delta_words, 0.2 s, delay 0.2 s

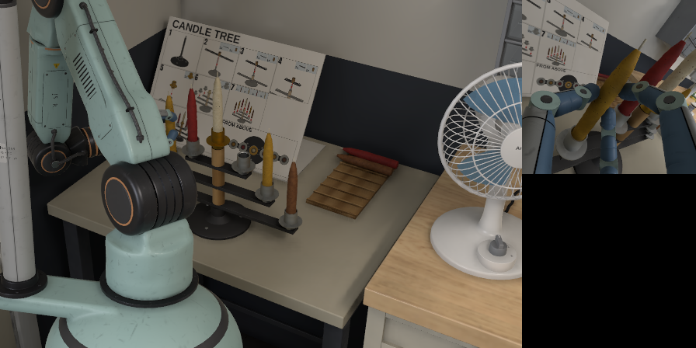R -169 831 1442, 87 1 49, 49 -1 -87, 25, tips 0 -20 146, 17 10 146, -19 10 146. Base. Camera 1039, 1 55 83, 100 -2 0

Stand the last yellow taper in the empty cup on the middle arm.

R down 17 close 15t500506497i498496498m501496499 B500500500
